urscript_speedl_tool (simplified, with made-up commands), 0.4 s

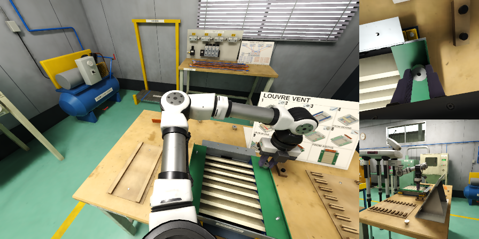R 346 463 289, 0 100 0, 98 0 -22, 25. Base. Head 0 39. Camera 549, 0 63 78, 100 0 0

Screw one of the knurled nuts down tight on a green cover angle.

speedl(in_tool([0.000, -0.001, 0.000, 0.01, 0.00, 2.23]), a=5)
rq_move(212)
set_base([0.000, 0.000, 0.000])
set_head([0.00, 0.00])
